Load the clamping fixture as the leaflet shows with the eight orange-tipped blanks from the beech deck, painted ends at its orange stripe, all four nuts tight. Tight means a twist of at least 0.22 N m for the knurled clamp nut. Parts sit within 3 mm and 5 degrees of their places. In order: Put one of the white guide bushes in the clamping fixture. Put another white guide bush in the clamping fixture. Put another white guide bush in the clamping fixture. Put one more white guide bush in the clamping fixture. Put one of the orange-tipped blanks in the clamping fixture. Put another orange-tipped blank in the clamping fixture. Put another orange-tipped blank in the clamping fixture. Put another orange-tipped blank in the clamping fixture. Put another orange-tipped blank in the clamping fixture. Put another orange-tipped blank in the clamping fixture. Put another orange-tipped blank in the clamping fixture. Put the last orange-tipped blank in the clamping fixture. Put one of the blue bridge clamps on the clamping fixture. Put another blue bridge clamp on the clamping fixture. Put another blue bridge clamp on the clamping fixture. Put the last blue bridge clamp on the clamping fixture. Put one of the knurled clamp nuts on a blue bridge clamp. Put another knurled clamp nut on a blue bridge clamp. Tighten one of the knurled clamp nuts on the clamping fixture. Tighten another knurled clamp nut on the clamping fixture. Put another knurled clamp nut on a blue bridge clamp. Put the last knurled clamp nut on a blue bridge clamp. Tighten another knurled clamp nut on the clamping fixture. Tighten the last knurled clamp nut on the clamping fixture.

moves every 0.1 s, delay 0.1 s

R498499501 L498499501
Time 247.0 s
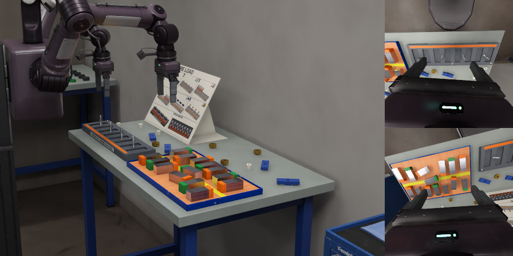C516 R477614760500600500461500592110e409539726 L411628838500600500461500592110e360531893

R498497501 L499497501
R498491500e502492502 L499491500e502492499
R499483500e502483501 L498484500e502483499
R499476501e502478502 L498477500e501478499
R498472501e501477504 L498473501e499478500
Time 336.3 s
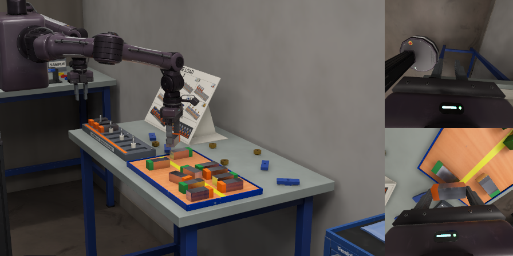C516 R477661796500600500494500400080e430568744 L371659941500600500588500548029e304561956

R456493543500447500500
R457493543500448501500e509491517
R457493543500448501500
R457493543500448501500
R456493543500448501500
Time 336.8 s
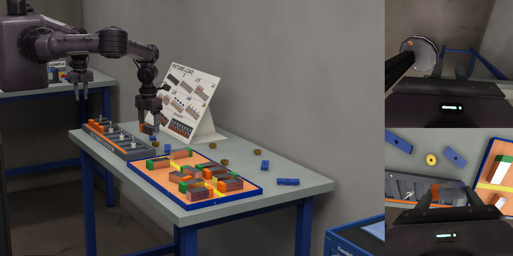C516 R453658820500600499581499442080e435564754 L371659941500600500588500548029e304561955

R455493544501449500500
R455492544501452500500e511490541
R454493544500455501500e509488549 Le502502501
R456495543500461500500e506491552
R458497541500468500500e502494552
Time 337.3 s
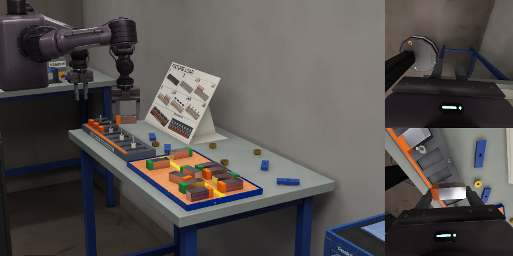C516 R429655845501600500596500527080e440559777 L371659941500600500587500548029e304562956

R465500534500477501500e500499544
R477505522501487500500e499504530
R488506510501495500500
R495502502
R499499499
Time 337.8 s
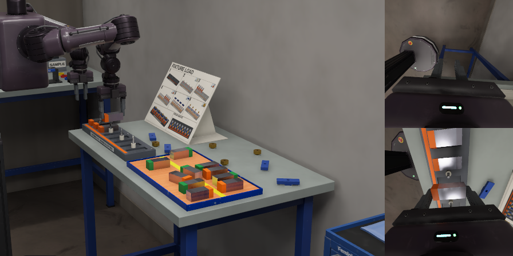C516 R418657856500600500587500549080e439560792 L371659942500600500588500548029e304562956

hold
hold
hold
hold
R501500497
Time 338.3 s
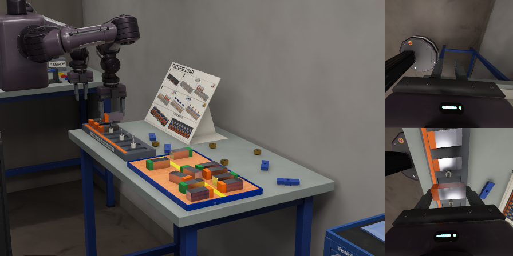C516 R418657856500600500587500548080e439560792 L371659942500600500588500548029e304562956

hold
hold
hold
hold
R500509499498500500500
R500520498496500499500
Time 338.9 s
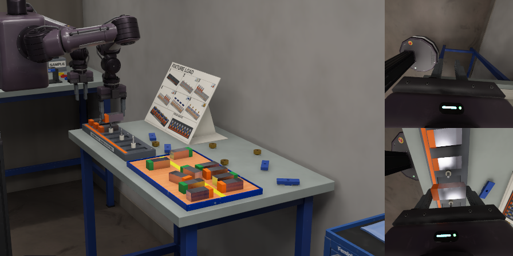C516 R418658856500600500587500548080e439561793 L371659941500600500588500548029e304562956

R500524498494500499500
R500522499494500499500
R499518498495500499500
R499512498
R500508498499500500500
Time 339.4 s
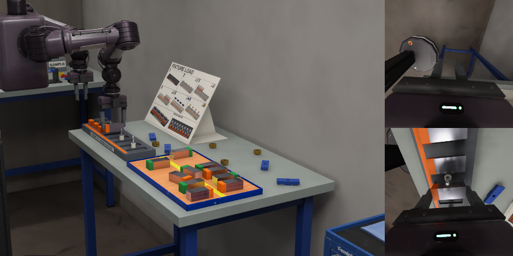C516 R418670856502599489587504548080e438567802 L371659942500600500588500548029e304562956

R500504498
R501501500
R502500501501500499500
R501500501501500498500
R500500501502500497500
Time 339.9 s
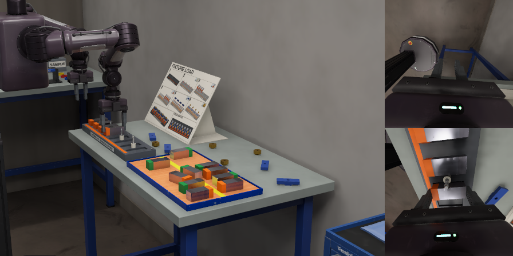C516 R418672856502599489588503548080e438568803 L371659941500600500588500548029e304562956

R499500502502500497500
R499500502502500499500
R499500501504500501500
R499501499507500503500
R500502499507500503500
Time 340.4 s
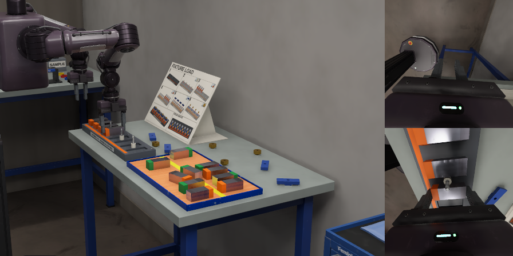C516 R418673856503600494588500548080e439568799 L371659942500600500588500548029e304562956

R500502498505500503500
R500500498503500501500
hold
hold
hold
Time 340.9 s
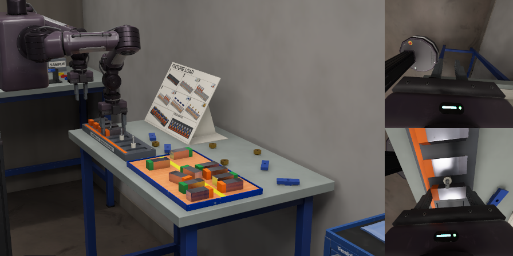C516 R418674856500600500588500548080e440569795 L371659942500600500587500548029e304562956

R500500499500500500512
hold
hold
hold
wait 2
R499497498
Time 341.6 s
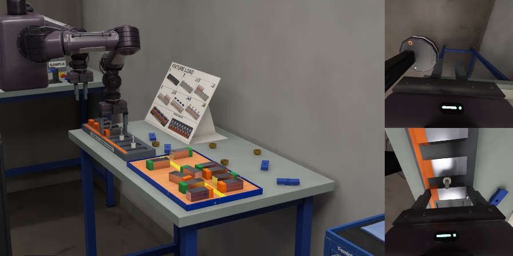C516 R418674856500600500588500548092e440569795 L371659942500600500588500548029e304562956

R500487497
R502476494
R508469482500502500500
R515469469500504500500
R523479456500507500500e498486450
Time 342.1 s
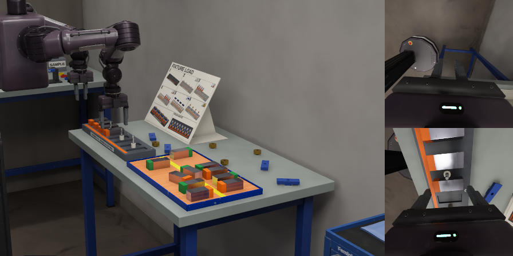C516 R421663851500600500588500547092e440562784 L371659942500600499588500548029e304562956

R528490446500511500500e494493442
R530499443500514501500e489500441
R530503444500516500500
R529504444499517500500
R529503444499517500500
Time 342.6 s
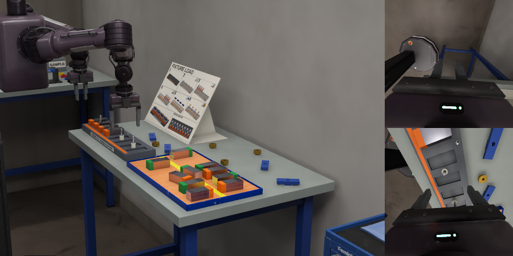C516 R437660823500600501597500524092e433562751 L371659941500600500588500548029e304562956

R529504444500519500500
R529504444500520500500
R529504444499520500500e476508468
R530504444499520499500e478507475
R530504445499520499500e480507479
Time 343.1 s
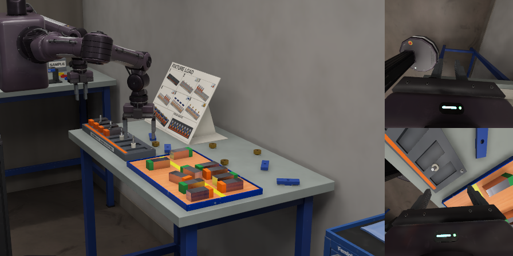C516 R453662792500600500599500487092e419568730 L371659941500600500587500548029e304562956

R529504445500520500500
R529503445500520500500
R529503445499519500500
R529504445499518499500
R529504445499517499500
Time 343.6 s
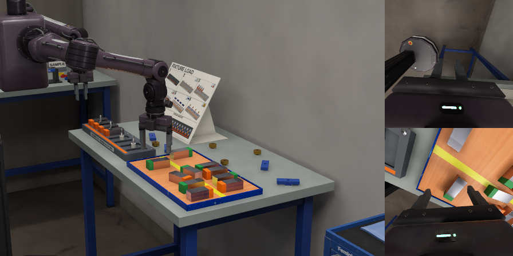C516 R470665761499600500587501451092e412572723 L371659941500600500588500548029e304562956

R529503445500516499500
R529502446500514499500
R526503451499511500500
R522502459499508500500
R515501472499505499500
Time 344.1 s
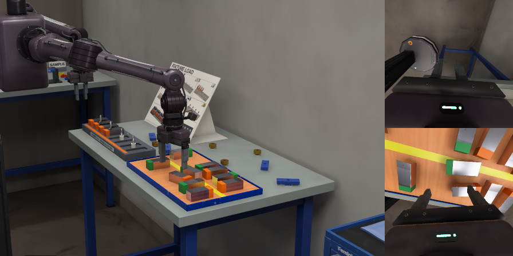C516 R486667732499600500571501430092e418572729 L371659941500600500588500548029e304562956

R508500484
R503498493500501499500
R500498499
hold
hold
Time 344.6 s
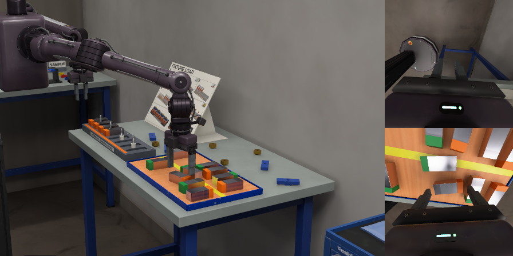C516 R490668725500600501569500427092e420572731 L371659941500600500588500548029e304562956

hold
hold
R498498501
R498498502
hold
R498499501
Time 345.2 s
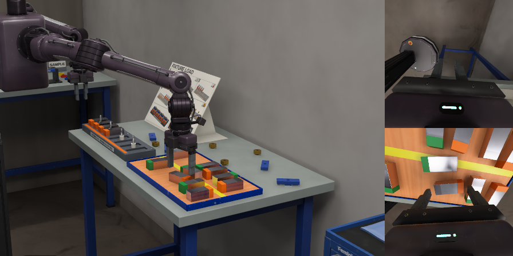C516 R490668726500600500569500427092e420572731 L371659941500600500588500548029e304562956

hold
hold
R498500499500500500496
R497503497
R497507498
R498509500
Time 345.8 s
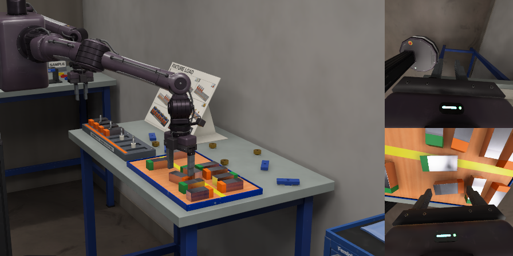C516 R489670725500600500569500427088e420572731 L371659941500600500588500548029e304562956

R498510501
R498510501
R499508501
R499504500
R499501500
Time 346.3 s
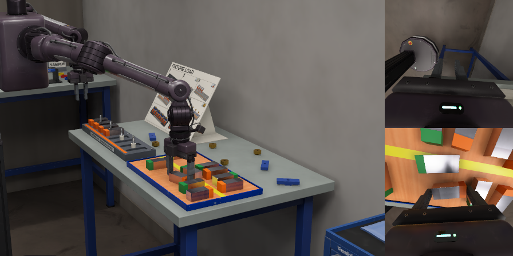C516 R489675725500600500569500427088e421574732 L371659941500600500588500548029e304562956

hold
hold
R498498500500500500481
hold
hold
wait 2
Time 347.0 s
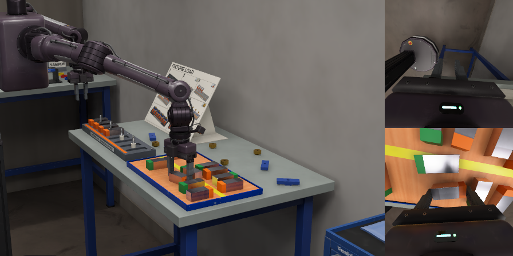C516 R489675725500600501569500427080e421574732 L371659941500600500588500548029e304562956

hold
R499497501
R498488502
R495476506
R488468519500503500500
R481465532500508500500
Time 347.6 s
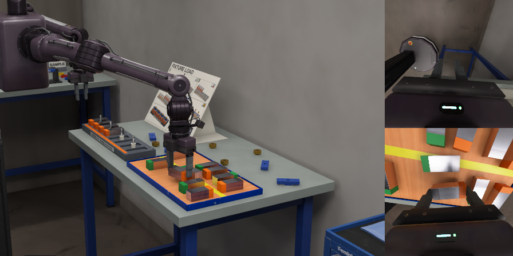C516 R487667729500600500567500426080e417572728 L371659941500600500588500548029e304562956

R475473544500513500500
R471484551500518501500
R471492554500521501500
R470496555500524500500
R469497555501526500500
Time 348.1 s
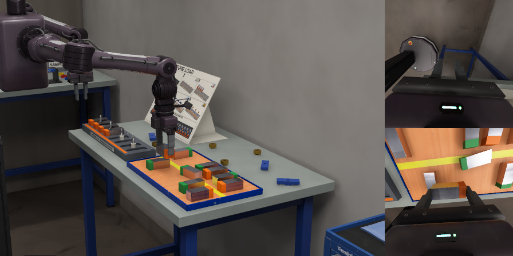C516 R473659756501600499538499407080e410572722 L371659941500600500588500548029e304562956

R469496554501528500500
R469496554501529501500
R469496555500530501500
R469497555500530501500e521493519
R470497555501530500500e524492524
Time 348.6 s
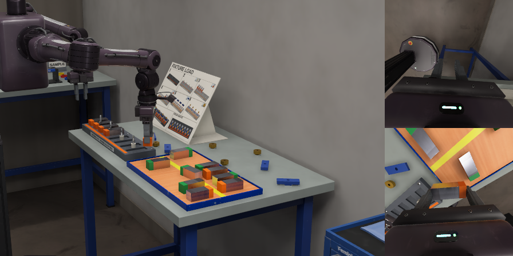C516 R456657786500600500484500401080e416571727 L371659941500600500588500548029e304562956

R470496554501530500500e526492528
R469496554500530500500e529493533
R470496554500529500500e530489540
R470497554501527501500e528486545
R470496553501525500500e525481551
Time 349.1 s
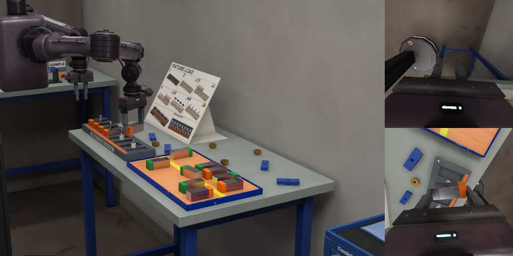C516 R440656816500600500435500424080e431565746 L371659941500600500588500548029e304562956

R470496552500523500500e523484556
R472498550500520500500e518487557
R474500546501516500500e512492553
R480503533501511500500e506498541
R488504520501506501500
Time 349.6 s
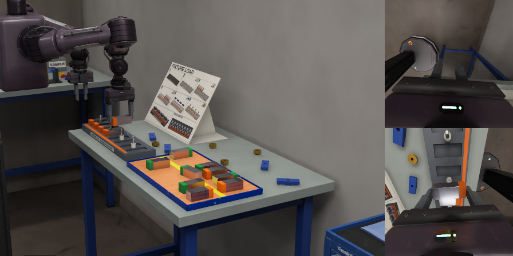C516 R426656841501600500413500450080e439559774 L371659942500600500588500548029e304562956

R495503508
R498500501
hold
hold
hold
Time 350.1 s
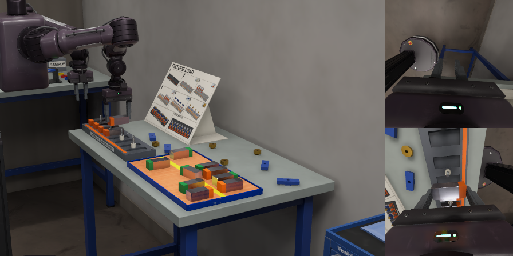C516 R425657844500600500413500451080e440560777 L371659941500600500588500548029e304562956

hold
R501499498
R501499497
hold
hold
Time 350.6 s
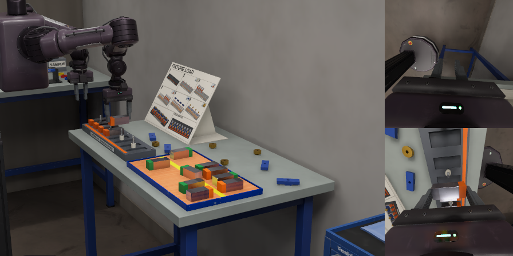C516 R425657843500600500413500451080e440560776 L371659941500600500588500548029e304562956

hold
R499510499501501501500
R498522499502501503500
R498525499503501504500
R499522499504500504500
R499518498504500504500
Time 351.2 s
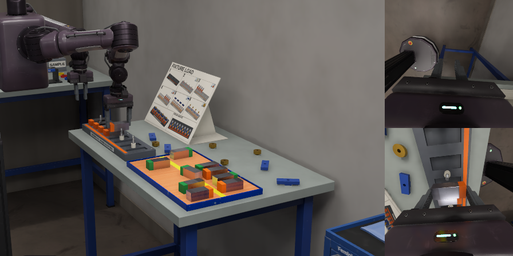C516 R425666844495600503412497453080e440566775 L371659942500600500588500548029e304562956

R499513498503500503500
R499508499
R499504500
R501502500
R502501500501500499500
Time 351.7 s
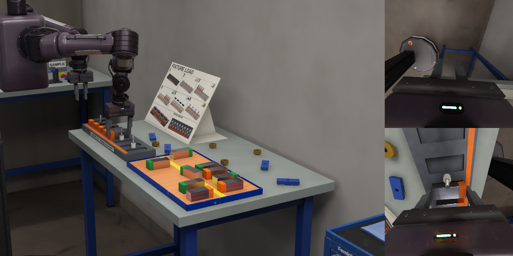C516 R425672843492599507412496452080e440569773 L371659941500600500588500548029e304562956

R502501499501500498500e500498502
R501501498501500497500
R501501497
R501501495500501499500
R501502496496501498500
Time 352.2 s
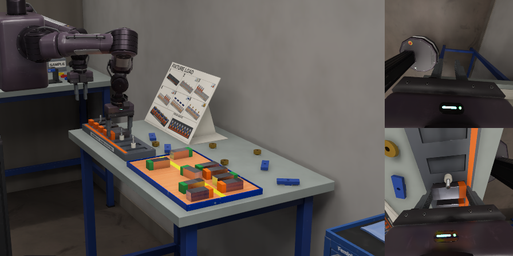C516 R425672843495599509412500452080e440569772 L371659942500600500587500548029e304562956

R499502497493500496500
R499503498493500496500
R499503499495501497500
R499501499
hold
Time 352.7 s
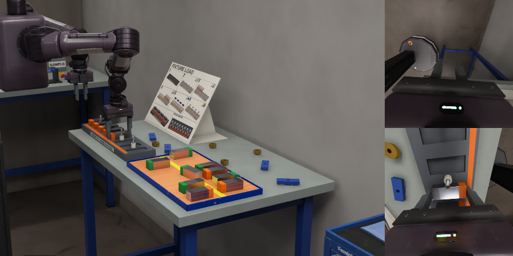C516 R425674844501600500412500452080e441569781 L371659942500600500588500548029e304562956

hold
hold
R499500499500500500512
hold
hold
